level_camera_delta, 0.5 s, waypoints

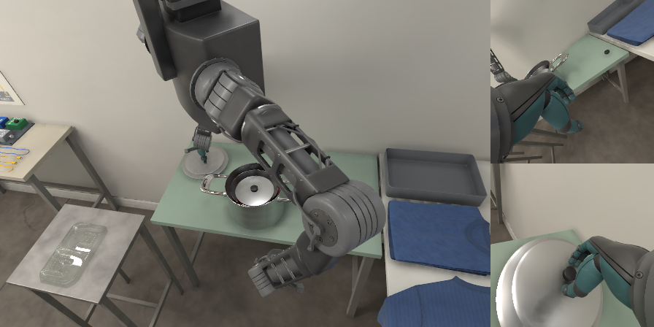R -339 1126 1179, 0 100 0, -27 0 96, 48, tips 14 15 124, 23 78 125, 7 78 125, -10 40 65. L 11 953 448, 0 100 -2, -25 -2 -97, 47, tips 15 -16 124, 24 -78 125, 7 -78 125, -10 -41 66. Base. Camera 1171, -8 71 70, 99 11 0

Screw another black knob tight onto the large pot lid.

R500500502501364500499t500500500i501500500m500500500r500500500 L500500500500500500499t500500500i500499500m500500500r500500499 B500500500
